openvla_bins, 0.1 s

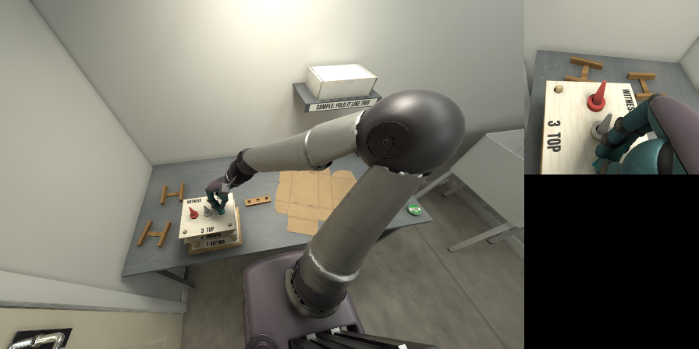R -154 116 629, -5 83 55, -94 -23 26, 0, tips 15 39 124, 23 52 125, 6 53 125, -10 43 56, -22 42 51. Base. Camera 786, 0 -63 -78

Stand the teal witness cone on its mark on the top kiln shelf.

128 128 130 128 129 129 0 128 128 128 128 128 128 128 128 128 128 128 128 128 128 128 128 128 128
